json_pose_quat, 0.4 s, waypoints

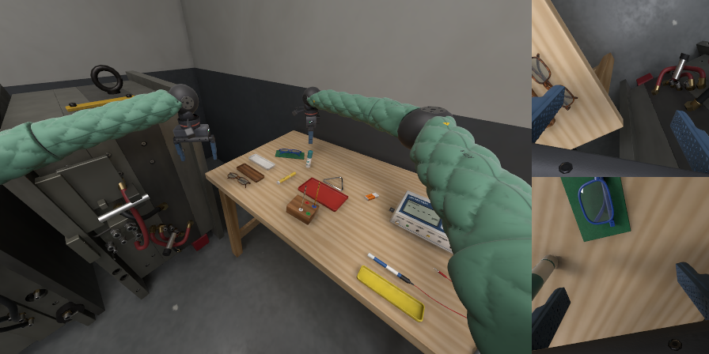R 1034 -337 920, -3 -12 -99, 96 -27 0, 110. L 760 195 988, 0 0 -100, 0 100 0, 110. Camera 152 -8 1349, 78 -7 -62, -9 -100 0
{"right": {"position": [1.034, -0.337, 0.920], "rotation": [0.037, 0.794, 0.605, -0.048], "gripper": 0.110}, "left": {"position": [0.760, 0.195, 0.988], "rotation": [0.001, 0.000, -1.000, -0.001], "gripper": 0.110}}

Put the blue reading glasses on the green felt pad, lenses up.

{"right": {"position": [1.033, -0.341, 0.933], "rotation": [0.035, 0.795, 0.604, -0.049]}, "left": {"position": [0.761, 0.195, 0.987]}}
